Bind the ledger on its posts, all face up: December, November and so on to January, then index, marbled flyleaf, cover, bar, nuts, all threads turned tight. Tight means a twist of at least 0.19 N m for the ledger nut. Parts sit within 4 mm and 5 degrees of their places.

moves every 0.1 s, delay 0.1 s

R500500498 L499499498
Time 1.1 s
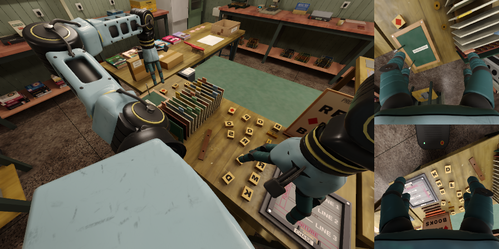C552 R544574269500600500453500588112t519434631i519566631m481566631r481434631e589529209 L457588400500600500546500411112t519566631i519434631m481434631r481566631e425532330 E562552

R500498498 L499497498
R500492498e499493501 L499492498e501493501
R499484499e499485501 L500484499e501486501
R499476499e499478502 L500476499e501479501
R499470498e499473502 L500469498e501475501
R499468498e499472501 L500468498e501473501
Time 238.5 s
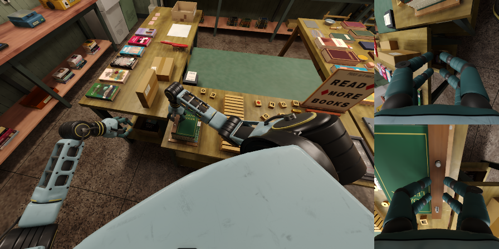C560 R484659354500600501401500517019t519484630i519519630m481518630r481483630e543608305 L423638328533579551486558419011t519513631i519486631m481486631r481514631e403602223 E470560

R501503499
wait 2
Rt500519492i500467482m500466480r500531483
Rt500506498i500490496m500489496r500510496
Rt500499500i500501500m500501500r500499500
Rt500497500i500503500m500503500r500497500
Rt500494500i500505500m500505500r500495500
Rt500488500i500510500m500509500r500489500
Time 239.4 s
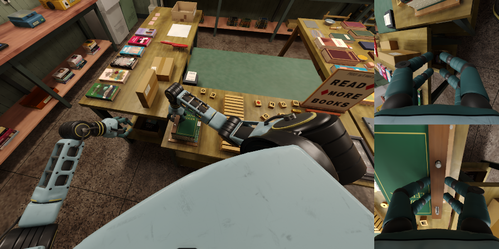C560 R484660354500600501401500517024t519482630i519522630m481521631r481481630e543608305 L423638328533579551486558419011t519513631i519486631m481486631r481514631e403602223 E470560

Rt500487501r500488501
Rt500487501i500504501m500505500r500488501
Rt500491501r500490501
hold
Rt500505500i500493499m500493499r500507499
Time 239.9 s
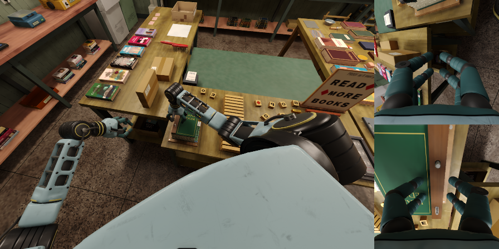C560 R484660354500600500402500517046t519468631i519530631m481529631r481469631e543608305 L423638328533579551486558419011t519513631i519486631m481486631r481514631e404602223 E470560

Rt500516497i500480495m500479495r500523495
Rt500526492i500466486m500466486r500538486
R501501500500500500500t500499501i500505501m500506501r500496501
Rt500489503i500512502m500513502r500488502
R502499499t500487504i500514503m500515503r500487503
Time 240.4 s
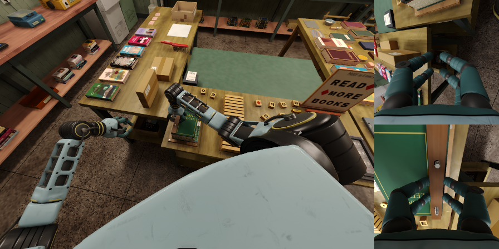C560 R484660354500600500402500517026t519479629i519521630m481520629r481479629e543608305 L423638328533579551486558419011t519513631i519486631m481486631r481514631e404602223 E470560

Rt500491502i500508501m500508502
Rt500493501i500502500m500501500r500497500
R501500500t500494501i500499500r500501500
R502494500i500498500
R505485501501498501500t500497500
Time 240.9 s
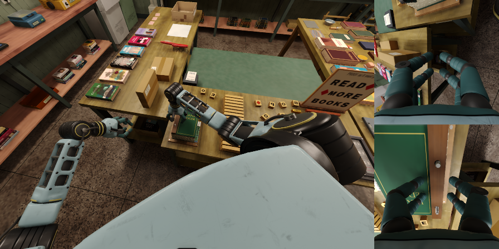C560 R484660354500600500402500517045t519469632i519530631m481530631r481470631e543608305 L423638328533579551486558419011t519513631i519486631m481486631r481514631e404602223 E470560

R514472506503494503500t500501500
R526465513505489506500t500504499
R543469524507481510500
R558479532509474512500
R569489538508469511500
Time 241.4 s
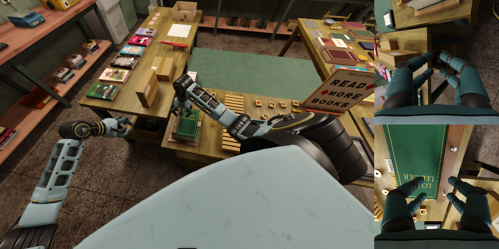C560 R493649359492600506400492503043t519470631i519529631m481529631r481471631e552607306 L423638328533579551486558419011t519513631i519486631m481486631r481514631e404602223 E470560

R573494539507468507500t500501500
R573496537504467500500
R572498535503466493500
R571506531502462487500
R566517525502457485500
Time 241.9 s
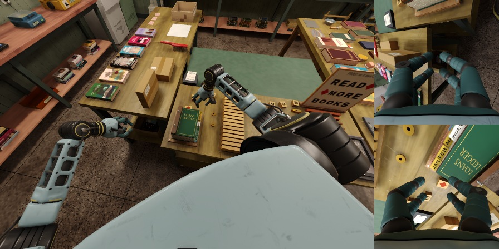C560 R522647375485599506411489456042t519471631i519529631m481529631r481471631e574599308 L423638328533579551486558419011t519513631i519486631m481486631r481514631e403602223 E470560

R552536514500454486500
R536548504498456489500
R520549498497467493500
R509539497498480496500
R502524497500490498500
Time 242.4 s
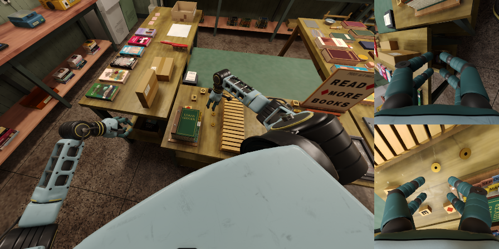C560 R541663380498600500449499414042t519471631i519529631m481529631r481471631e576593312 L423638328533579551486557419011t519513631i519486631m481486631r481514631e403602223 E470560

R500512498
hold
R499501498
hold
hold
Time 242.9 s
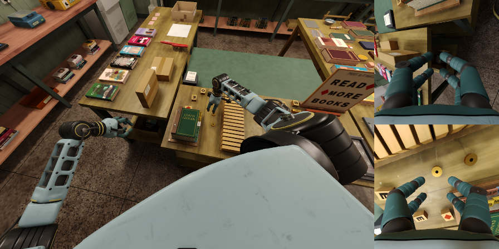C560 R541668380500600500454500411042t519471631i519529631m481529631r481471631e574594313 L423638328533579551486557419011t519513631i519486631m481486631r481514631e403602223 E470560

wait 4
R499499498
hold
hold
hold
R500505498
R501512498500499500500
R501519499
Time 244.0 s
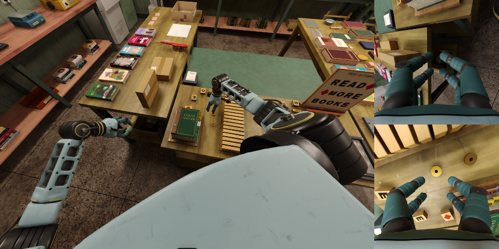C560 R541668380500600500454500411042t519471631i519529631m481529631r481471631e574594313 L423638328533579551486557419011t519513631i519486631m481486631r481514631e403602223 E470560

R501523499500498499500
R500524499
R499522498
R499518498
R500513499
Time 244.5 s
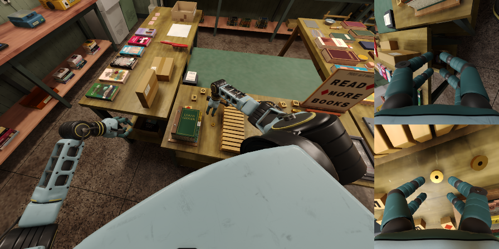C560 R541678380500600500455500410042t519471631i519529631m481529631r481471631e569597313 L423638328533579551486557419011t519513631i519486631m481486631r481514631e403602223 E470560

R500509499
R500505499
hold
hold
R500500498
